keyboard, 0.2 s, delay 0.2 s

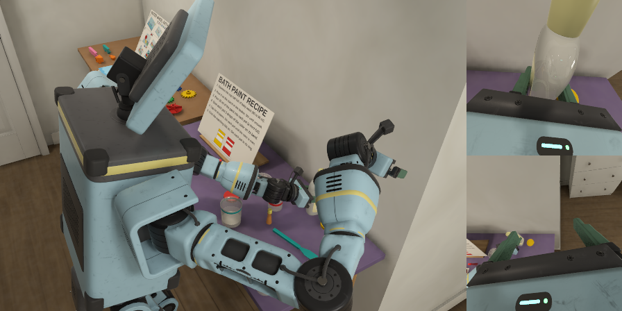R 373 641 811, 61 58 54, 67 -1 -75, 110. L 326 1043 1126, 88 37 31, 33 0 -94, 46. Base. Camera 1127, 0 61 79, 100 0 0

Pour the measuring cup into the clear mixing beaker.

L> z18
